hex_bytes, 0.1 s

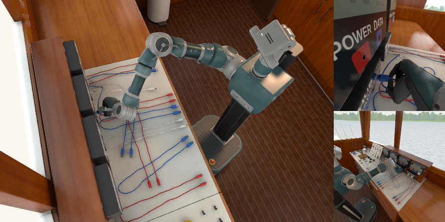R -228 1110 557, -48 87 -11, -23 -1 97, 0, tips 15 41 103, 19 53 106, 7 45 63, -10 42 56, -22 42 51. Base. Camera 1985, 7 89 46, 100 -8 0

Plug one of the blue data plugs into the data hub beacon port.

8037F780D7F9800805FFF8008008008008008008008008008008008008008008008067FE804
